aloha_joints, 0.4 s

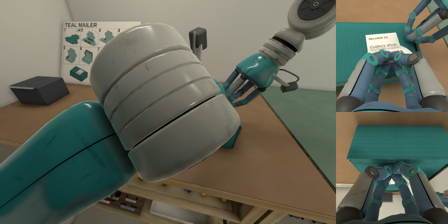R joints 80 42 -87 86 108 -49 -87, 494 -69 83, -1 47 -88, -73 60 33, 0, tips 0 -4 123, 6 0 123, 0 5 122, -6 0 124. L joints 18 3 -54 120 151 82 8, 418 -5 116, 87 -20 -46, 24 -64 73, 0, tips 0 7 123, 6 0 123, 0 -7 122, -7 0 123. Torso joints 496. Base. Head 13 34. Camera 162 19 258, 81 18 -56, 22 -98 0
[0.311, 0.048, -0.935, 2.090, 2.632, 1.426, 0.145, 0.00, 0.000, 0.007, 0.123, 0.006, 0.000, 0.123, 0.000, -0.007, 0.122, -0.007, 0.000, 0.123, 1.394, 0.733, -1.523, 1.503, 1.880, -0.864, -1.512, 0.00, 0.000, -0.004, 0.123, 0.006, 0.000, 0.123, 0.000, 0.005, 0.122, -0.006, 0.000, 0.124, 0.496, 0.000, 0.000, 0.000, 0.220, 0.599]

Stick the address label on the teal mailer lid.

[0.319, 0.043, -0.926, 2.099, 2.639, 1.438, 0.134, 0.00, 0.000, -0.006, 0.116, -0.010, 0.000, 0.111, 0.000, 0.009, 0.112, 0.011, 0.000, 0.111, 1.386, 0.725, -1.528, 1.494, 1.879, -0.864, -1.516, 0.00, 0.000, 0.022, 0.102, -0.028, 0.000, 0.091, 0.000, -0.028, 0.092, 0.030, 0.000, 0.090, 0.496, 0.000, 0.000, 0.000, 0.220, 0.599]
